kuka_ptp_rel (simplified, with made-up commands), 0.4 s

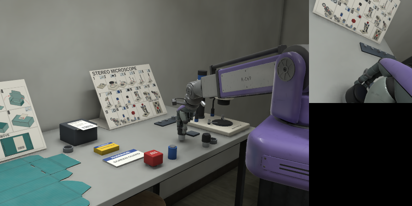R joints 35 73 95 -9 -37 16, 593 -382 54, 1 1 -100, 71 -70 0, 31, tips 15 21 122, 24 67 123, 6 68 123, -8 29 71, -16 30 62. Torso joints 700. Base. Camera -58 901 530, 51 -82 -24, -85 -53 3

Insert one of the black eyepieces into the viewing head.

PTP_REL {A1 6.02, A2 5.41, A3 -35.4, A4 8.82, A5 0.03, A6 -9.74}
GRIP(15.6)
SET_thumb({thumb_x 1.5, thumb_y 4.4, thumb_z -2.0})
SET_index({index_x 0.3, index_y -2.3, index_z -0.8})
SET_middle({middle_x -0.8, middle_y -1.2, middle_z -0.9})
SET_ring({ring_x 0.2, ring_y -1.0, ring_z -3.4})
SET_little({little_x -0.6, little_y 1.2, little_z -1.7})
